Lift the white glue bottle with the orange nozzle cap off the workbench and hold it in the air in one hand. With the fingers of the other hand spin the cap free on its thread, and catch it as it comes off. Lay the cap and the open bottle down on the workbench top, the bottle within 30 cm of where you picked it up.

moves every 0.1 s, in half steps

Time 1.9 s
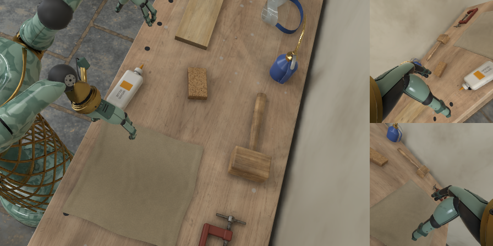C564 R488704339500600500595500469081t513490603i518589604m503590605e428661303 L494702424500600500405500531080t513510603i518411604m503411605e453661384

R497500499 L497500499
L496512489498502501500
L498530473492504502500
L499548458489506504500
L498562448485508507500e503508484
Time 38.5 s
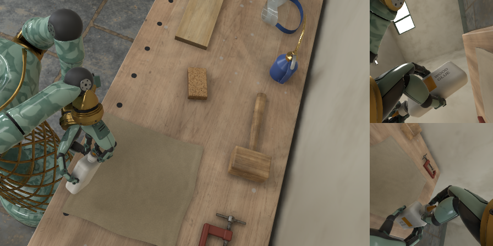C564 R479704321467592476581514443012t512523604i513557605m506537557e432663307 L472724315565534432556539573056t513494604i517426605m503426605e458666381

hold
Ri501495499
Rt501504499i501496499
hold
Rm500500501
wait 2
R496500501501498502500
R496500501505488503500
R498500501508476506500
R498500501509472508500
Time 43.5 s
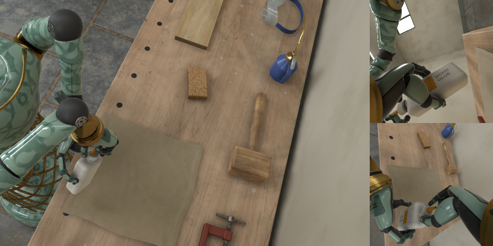C564 R479704321467592477590538523018t513518605i513561605m506537557e433670290 L472724315565534432556539573056t512495604i518426605m504426605e458666381

R499500503486538490500
R497500503481552487500 Lt502465493m499513498
R497500503479556486500
R497500503479556486500
R499500503480556483500
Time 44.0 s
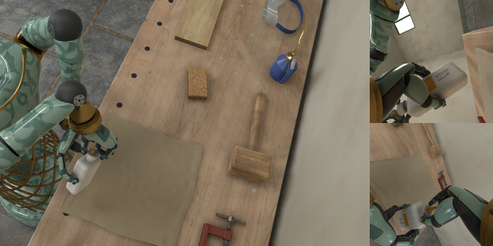C564 R479704321467591476593527476018t512518605i513561605m506537557e432665298 L472724315565534432556539573056t512495604i517426605m503426605e458666381

R499500503480556483500 L499500503
R498500501480556485500
R498500501480556485500
R498502501484542489500
hold
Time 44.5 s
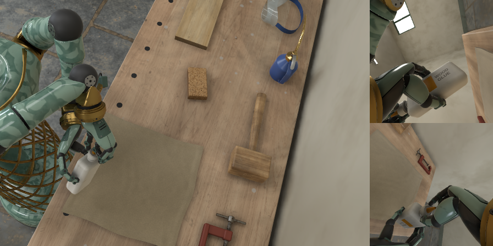C564 R480704321468592476572508431018t512518605i513561605m506537557e434664311 L472724316565534432556539573056t513495604i517426605m503426605e458666381

R496500501
hold
R496500499
R496500499500500500500
hold
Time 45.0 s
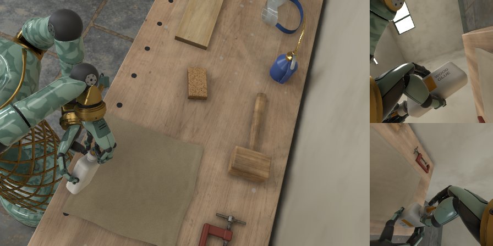C564 R479704321468592476571507430018t512518605i513561605m506537557e434664311 L472724315565534432556539573056t513495604i517426605m503426605e458666381

hold
Rt500506500i500495500m500500505
hold
Rt500506500i500495500
Rt500501500i500499500
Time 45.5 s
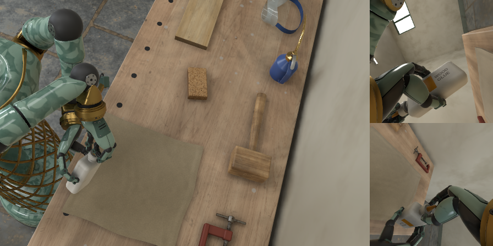C564 R479704321467591476571507430012t513522604i513556605m506537561e434664311 L472724316565534432556539573056t513495604i517426605m503426605e458666381

Rt500504499i500496499
Rt501506498i501494498m500500497
Rt501507498i501493498
hold
Rm500500497
hold
Rm500500497
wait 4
R498500501503494501500t500505499i500496499
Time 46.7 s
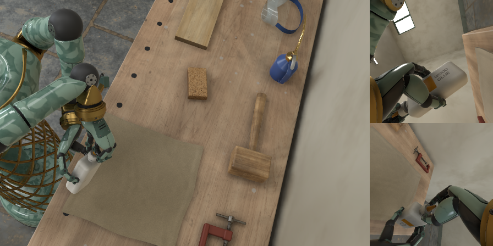C564 R479704321467591476571507430012t513523604i513556605m506537556e434664311 L472724316565534432556539573056t513495604i517426605m503426605e458666381

R498500501511474507500
R496500501516454511500m500500501
R496500499520446515500t500504499
R497498499520444515500
R498498501521444514500
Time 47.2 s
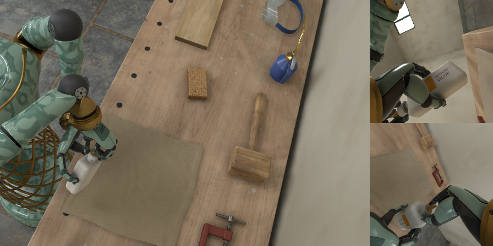C564 R479704321467591476592525470012t513522604i513557605m506537557e432665300 L472724315565534432556539573056t513495604i517426605m503426605e458666381

R497500503521444514500
R497500503520444515500
R498500501520444515500
R498500501519450513500t500505499i501494499
R497500503511470507500t500506499
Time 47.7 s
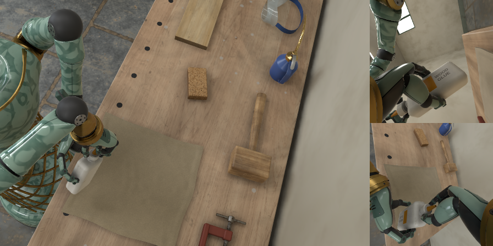C564 R479704320467592477590538522012t513522604i513557605m506537557e433670290 L472725315565534432556539573056t513495604i517426605m503426605e458666381

R497500503t500507499i501493499m500500499 Lt500465493m501512499
Rt500506499i501494499
Rt500504499i501495499
R497500503500500500500m500500501
R499500503
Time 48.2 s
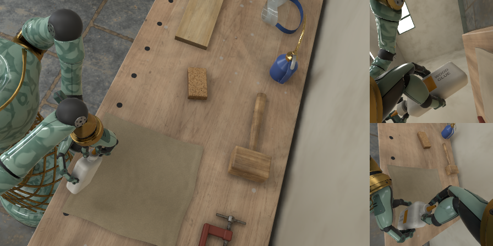C564 R479704321468592477590538524012t512522604i513556605m506537556e434671290 L472724315565534432556539573056t512495604i517426605m503426605e458666381

Ri500496499
R499498503
hold
hold
R497498503
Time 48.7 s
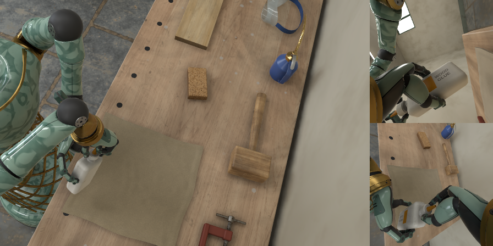C564 R479703321468592477590538524012t512522604i513556605m506537557e434671290 L472724315565534432556539573056t512495604i517426605m503426605e458666381

hold
R499498504
Lt503466493m500513498
R499498503
hold
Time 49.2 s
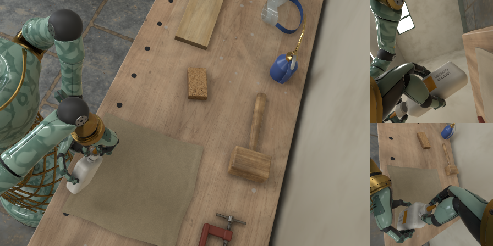C564 R480703321467592477590538523012t512522604i513556605m506537557e434670290 L472724315565534432556539573056t512495604i518426605m503426605e458666381

hold
hold
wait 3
R499484515502498499500 L515502520504498507500
R495472529501494497500 L536506541510494518500
R481480551503490497500 L553508558513492525500
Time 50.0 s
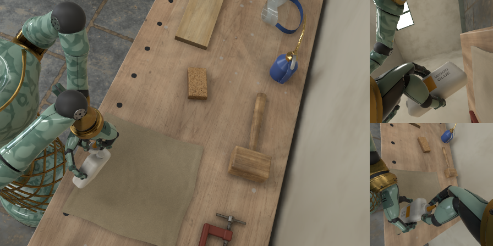C564 R479699324469592477589536527012t512522604i513556605m506537557e434669293 L477726321563543435551540576056t512495604i518426605m503426605e459665386

R467498566507486496500 L560508569514492529500
R459510573508482493500t500505499i501495499 L564508572517492532500
R457518573510482492500t500506499i501494499 L562510572517490532500
R463526573511482494500t500507499i501493499m500500499 L557512576517490532500
R471532573511482496500t501508498i501492498m500500498 L553512579517490532500
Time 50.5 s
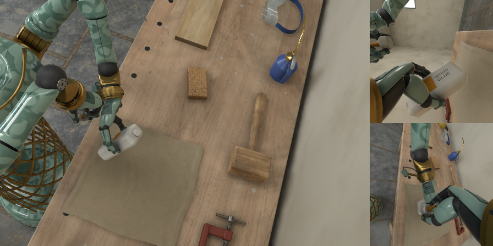C564 R470704344478595480585529543011t512523604i513556605m506537556e433667295 L494730341550569448533541585056t512495604i517426605m503426605e463664409

R482538573511482496500t501509498i501491498 L550512582517490532500e497510556
R490544571511482494500t501510497i501490497m500500498 L546512584516490530500e492500521
R499550568510482492500t501510498m500500498 L539512586519490532500e492494496
R506554563511482494500m500501498 L532512586519490532500
R515556558511484494500 L526510586519490532500
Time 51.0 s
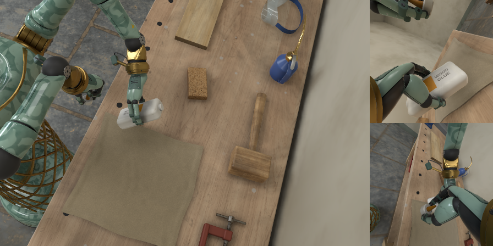C564 R470716363486598485578520559011t512523605i513556605m506537553e439670302 L505734366530588464513534593056t512495604i517426605m503426605e461665416

R522558554511482494500 L520510588519490532500t503465493
R528558552510482492500 L515512590517492532500
R531560549512482492500 L513512591517492532500
R534560546512482492500 L509512592518492534500
R539560542510482492500 L503512592519492532500
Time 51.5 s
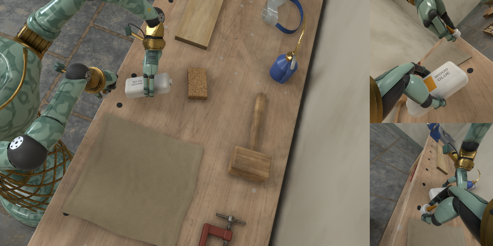C564 R479732377494599492568510573012t512523605i513556605m506538553e448679310 L509738393503598480496520598056t513495604i517426605m503426605e466668414

R540562538510482492500 L498512591519492532500e532536515
R537562534510484492500 L498512589517492532500
R530560528508484493500 L496520583516492530500
R521556520508486493500 L494530571516494529500
R512552511506490494500 L495542548511496522500
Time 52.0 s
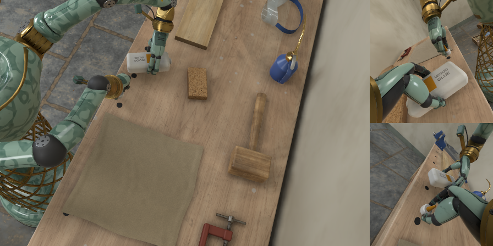C564 R488748386499600499557501582012t512523605i513556605m506538553e455693316 L508745417476597495486502599056t513495604i517426605m503426605e474679419

R505546503 L495548525506498513500
R500536500t500507498i501494498 L496544506504500505500
R496526499t500505499i501496499m500500501 L495534497
R495514497m500499502 L496516495500500500500
Rm500499503
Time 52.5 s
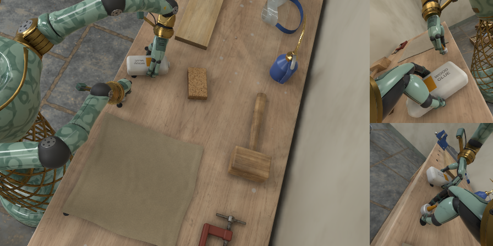C564 R489755387500600500556500583012t512523605i513556605m506537554e456698317 L508754419472596496485500599056t513495604i517426605m503426605e478687420

L497500497
Rt501506499i501494499
Rt501505499i501495499 L495502497t502473496i500517499m500509499
Rt500502500i500498500 Lt501491500i500506500m500503500
Rt500499500i500501500m500500499 Lt500501500i500499500m500499500
Rt500498500i500502500 Lt500502500i500498500m500498500
Rt500496500i500504500 Lt500503500i500497500m500497500
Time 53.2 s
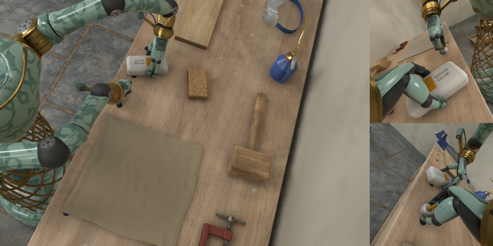C564 R489756386500600500556500583013t512521605i513558605m506537555e456698317 L508754419472596496485500599060t513497604i518425605m503424605e478687420

Rt500495500i500504500 Lt500503500i500496500m500496500
Rt500488500i500512500m500500503 Lt500511499i500489500m500489500
Rt500483500i499516500m500500505 Lt500513498m500488500
Ri500513500m499500505
Rm499500504 Lt500505499i500497499
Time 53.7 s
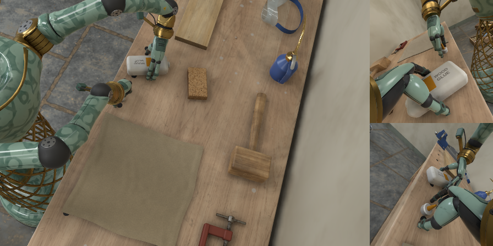C564 R489756386500600499556500583037t512506605i513574606m506537559e456698317 L508755419472596496485500599080t512510603i518413605m503412605e478687420

Rm500500503
Rt501499500i500501500m500500502
hold
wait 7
R495496497 L497496497
R499478496 L499476498
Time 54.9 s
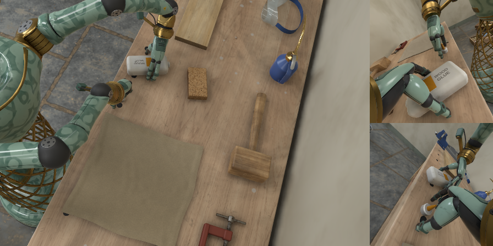C564 R489755386500600499556500583042t513502605i513576605m505537562e456698317 L508754419472596496485500599080t512511603i518413605m503411605e478687420

R503456495 L502454499
R502434493 L504436499
R498424494 L504424499
R497424497 L504424499
R497432499 L504432499e495498510
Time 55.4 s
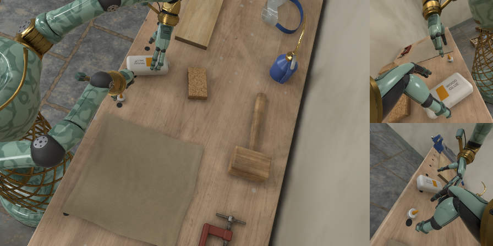C564 R490738386500600499556500583042t513502605i513576605m505537562e454691316 L511737419473596496485499599080t512511603i518413605m503411605e476682419

R497460499 L501460497
R496488499 L497486499
hold
R497500497
hold
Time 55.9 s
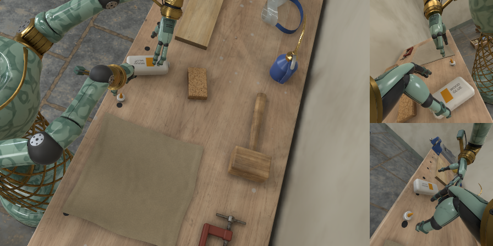C564 R490733386500600499556500583042t513502605i513576605m505537562e453689316 L512732419472596496485500599080t512511603i518413605m503411605e475681420

hold
L492500496
R494500494 L491500492
L491500492
hold
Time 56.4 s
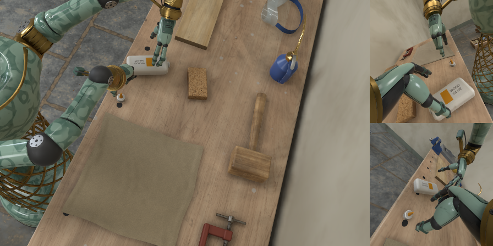C564 R490733385500600500556500583042t513502605i513576605m505537562e453689315 L511732418472596496485500599080t512511603i518413605m503411605e475680420

hold
hold
hold
hold
hold
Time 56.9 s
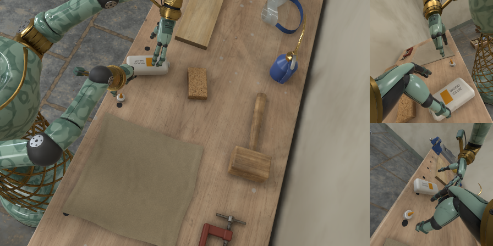C564 R490733385500600499556500583042t513502605i513576605m505537562e453689316 L511732418472596496485500599080t512511603i518413605m503411605e475680420

hold
hold
hold
hold
hold
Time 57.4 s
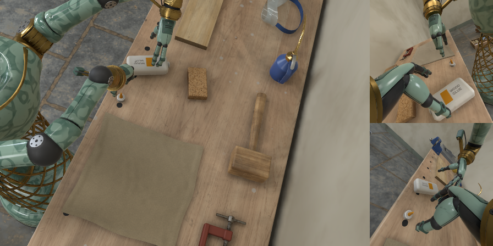C564 R490733385500600499556500583042t513502605i513576605m505537562e453689316 L511732418472596496485500599080t512511603i518413605m503411605e475680420

done
